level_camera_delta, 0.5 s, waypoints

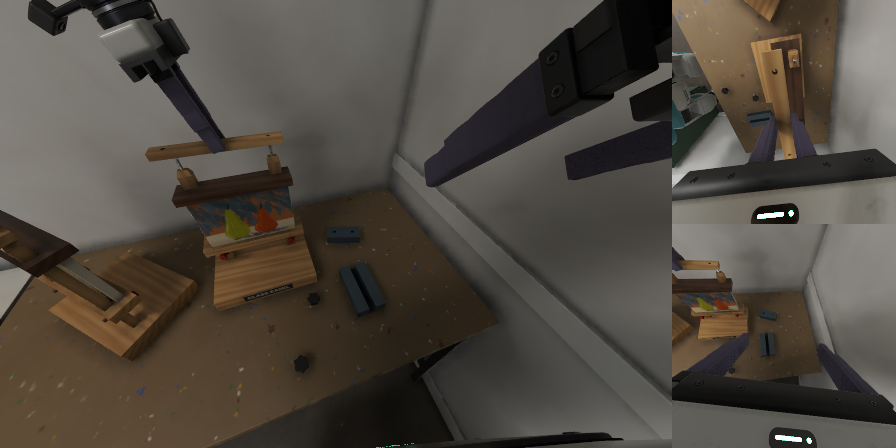R 158 106 178, -6 77 64, 100 0 8, 128. L -218 181 394, 25 97 8, -32 1 95, 25. Base. Head -5 45. Camera 1347, 0 71 71, 100 0 0

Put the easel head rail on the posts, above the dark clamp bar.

R499500500 L499512501500500500475 E501500
